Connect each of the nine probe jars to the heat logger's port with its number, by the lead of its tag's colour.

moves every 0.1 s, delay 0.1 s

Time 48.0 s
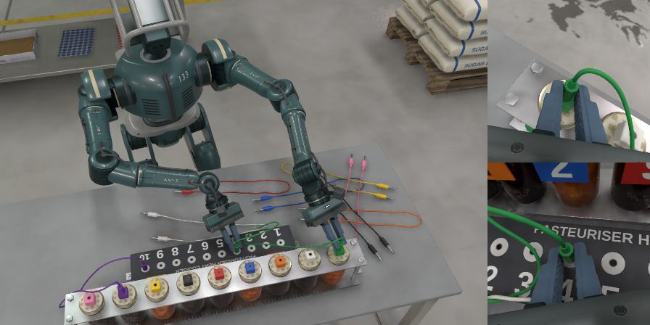C549 R492794417537571440415500447014e398740453 L562764402542561432415499447013e529727512

R500497500 L499497500501500500500e500494500
R500496500500500500500 L499496500e500494500
L499496500499500500500e500495501
R500496500 Le501499501
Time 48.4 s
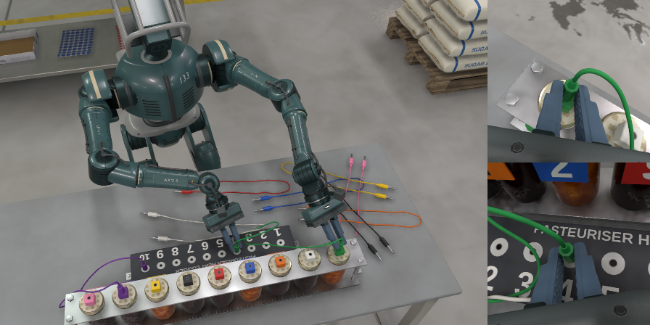C549 R492794417537571441415500447014e398739452 L562764401542562433415500447013e529725513

hold
hold
R500497500499500499522 L499498500499500499522
R500499500 L499499500
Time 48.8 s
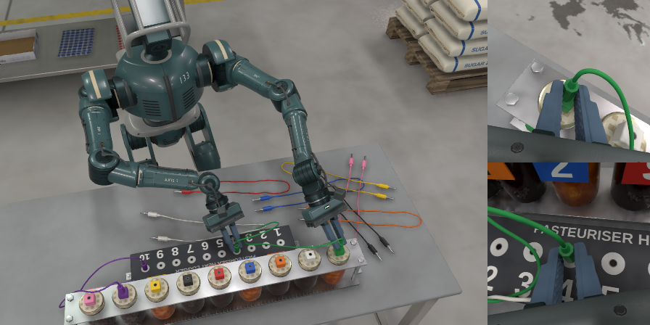C549 R492794417537572441415500447014e398739452 L562764402542562433415499447013e529726513

hold
R499502501 L501502501
R498496503 L499496504
R495487507 L495487509501500500500
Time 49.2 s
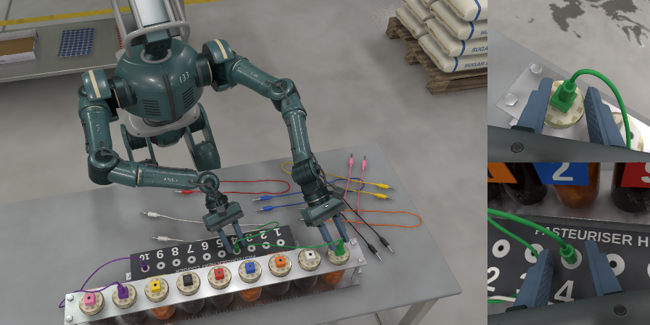C549 R492793417538571440415500447036e397739452 L562763401542561433415500447035e529725513

R492478513 L490478516
R489473516502499501500 L485474522502499502500e510472520
R486475517505496503500 L477479528507496505500
R482483515508493506500 L469488531512492509500
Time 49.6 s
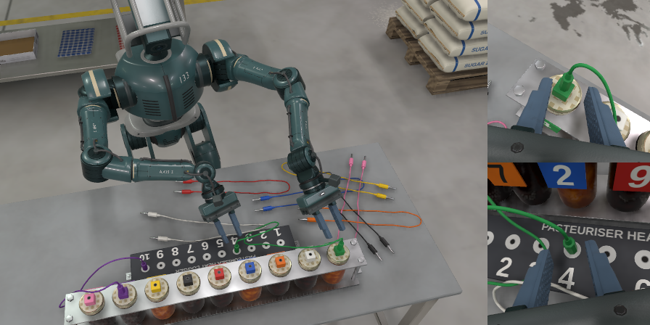C549 R488783423538572442416500446036e391732451 L556753410542564435416500445035e533714521

R478495512513489510500 L461500533517489513500
R475503510516485513500 L456509536520487517500
R473507508517484516500 L453513536521486519500e487492492
R473507507517484517500 L452515537520485520500e488495491
